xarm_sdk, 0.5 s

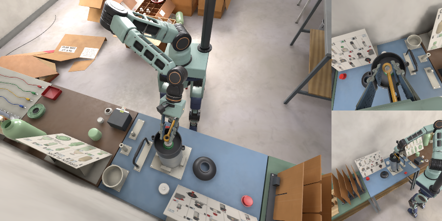R 538 45 338, 56 -9 -82, -14 -99 1, 31. Base. Camera 809 174 1071, -47 -20 -86, -24 97 -9
arm.set_servo_cartesian([538.5, 44.6, 338.5, 179.5, -34.7, -7.8])
arm.set_gripper_position(188)
base.move(0.0, 0.0, 0.0)

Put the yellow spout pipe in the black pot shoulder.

arm.set_servo_cartesian([538.3, 45.3, 296.0, 179.6, -34.7, -7.8])
arm.set_gripper_position(129)
base.move(0.0, 0.1, 0.0)
